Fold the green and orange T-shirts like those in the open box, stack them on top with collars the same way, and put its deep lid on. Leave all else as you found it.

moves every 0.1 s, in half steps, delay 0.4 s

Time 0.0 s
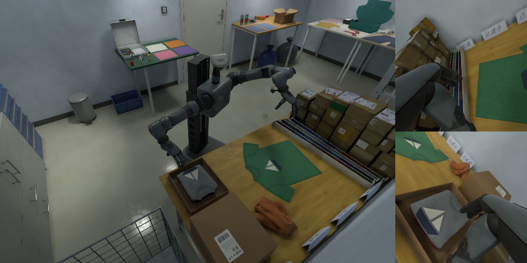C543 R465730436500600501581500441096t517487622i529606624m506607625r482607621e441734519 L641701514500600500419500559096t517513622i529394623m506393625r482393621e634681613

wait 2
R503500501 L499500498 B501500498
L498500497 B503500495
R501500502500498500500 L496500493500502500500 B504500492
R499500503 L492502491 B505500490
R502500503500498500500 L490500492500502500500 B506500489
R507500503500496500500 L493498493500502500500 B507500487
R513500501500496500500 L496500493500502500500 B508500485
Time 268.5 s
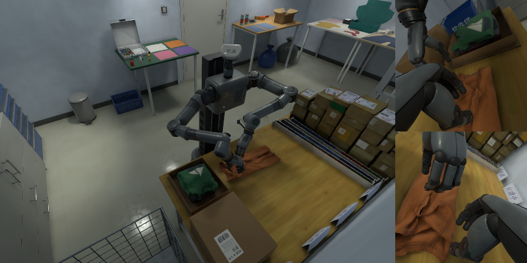C543 R552749434495600502599505514034t517521623i526572624m506572624r485572621e464711484 L564749467500600500554500584033t517478623i526429625m506428624r485428621e651686539

R495512492500480496500 L447512476500522500500
R494508494499486498500 L459508483498516501500
R496506498499490498500 L473506491498512501500
L488504496
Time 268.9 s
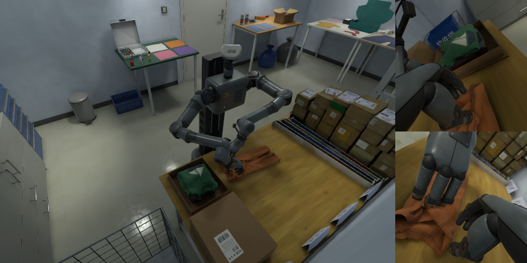C543 R550752431498600501594502533034t517521623i526572624m506572624r485572621e467713482 L549751460500600500571500570033t517478623i526429625m506428624r485428621e639686530

hold
L500500500500500500500
hold
hold
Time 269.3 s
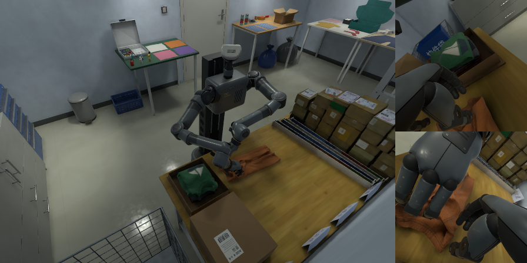C543 R549754430500600500590500545034t517521623i526572624m506572624r485572621e470715481 L540754456500600500580500560033t517478623i526429625m506428624r485428621e629688525

R498506501500498500500t500498500i500502500m500502500r500502500 L497506499500502500500t500501500i500499500m500499500r500499500
R497516499 L494516499
R496526500500496500500t500499500 L490526499500504500500i500499500r500499500
R496532500500494500500 L489532497500506500500
R496534500 L489534497500506500500
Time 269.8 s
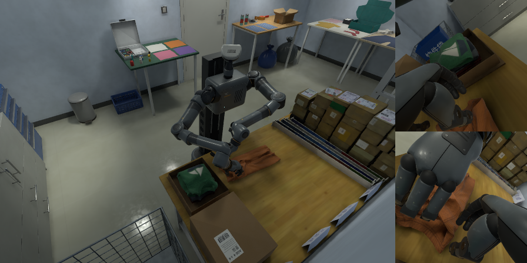C543 R549754430500600500589500545034t517521623i526572624m506572624r485572621e470715481 L540754456500600500581500559033t517478623i526429625m506428624r485428621e629688525

R496536500500496500500 L493534497500504500500e487514499
R498536501 L494534499e486512497
R500534500 L497534499
R500532500 L497532499
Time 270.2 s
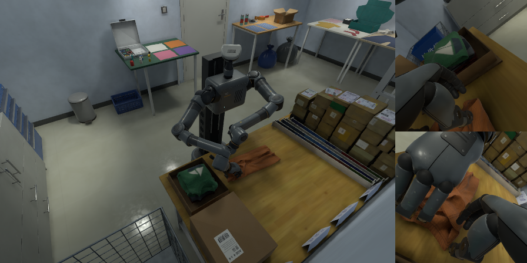C543 R548760430500600500588500548037t517520623i526574624m506574624r485574621e470716481 L537760456500600500583500556035t517479623i526428625m506427624r485427621e626691524

R501528502 L500528500
R501520502 L500522500
R500514500 L500514500
hold
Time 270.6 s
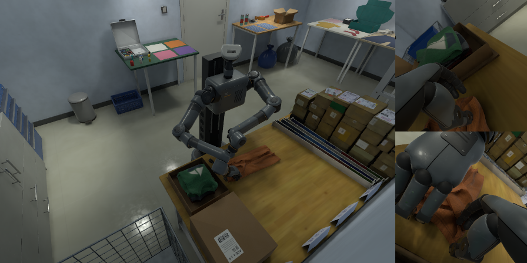C543 R548768430500600500587500549037t517520623i526574624m506574624r485574621e471719482 L536768455500600501583500555035t517479623i526428625m506427624r485427621e623695524

Rm500501501
hold
Ri500500501 Lt500501500
Rt500503500i500499501m500499501r500497500 Lt500498500i500503500m500503500r500503500
